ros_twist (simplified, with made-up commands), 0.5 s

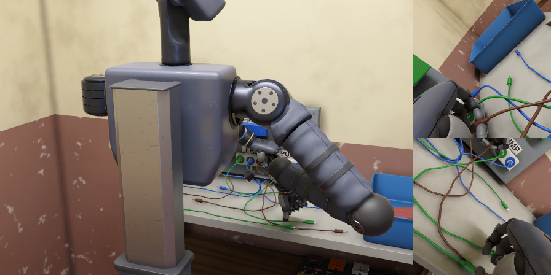R 317 -240 37, 2 -9 -100, 100 -6 3, 9, tips 18 30 107, 18 64 108, 6 43 74, -10 40 66, -21 39 60. L 598 -142 80, 15 -35 -93, 2 94 -35, 0, tips 17 -37 105, 19 -57 107, 7 -45 63, -10 -43 56, -22 -42 51. Base. Camera -971 -456 673, 90 34 -28, 35 -94 -2

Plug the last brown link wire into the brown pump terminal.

right_twist: {linear: {x: 0.000, y: 0.000, z: 0.000}, angular: {x: 0.00, y: 0.00, z: 0.00}}
right_gripper: {position: 0.009}
right_thumb: {thumb_x: 0.000, thumb_y: 0.000, thumb_z: 0.000}
right_index: {index_x: 0.000, index_y: 0.000, index_z: 0.000}
right_middle: {middle_x: 0.000, middle_y: 0.000, middle_z: 0.000}
right_ring: {ring_x: 0.000, ring_y: 0.000, ring_z: 0.000}
right_little: {little_x: 0.000, little_y: 0.000, little_z: 0.000}
left_twist: {linear: {x: 0.015, y: 0.006, z: 0.013}, angular: {x: -0.01, y: -0.09, z: 0.05}}
left_gripper: {position: 0.000}
left_thumb: {thumb_x: 0.000, thumb_y: 0.000, thumb_z: 0.000}
left_index: {index_x: 0.000, index_y: 0.000, index_z: 0.000}
left_middle: {middle_x: 0.000, middle_y: 0.000, middle_z: 0.000}
left_ring: {ring_x: 0.000, ring_y: 0.000, ring_z: 0.000}
left_little: {little_x: 0.000, little_y: 0.000, little_z: 0.000}
cmd_vel: {linear: {x: 0.000, y: 0.000}, angular: {z: 0.000}}
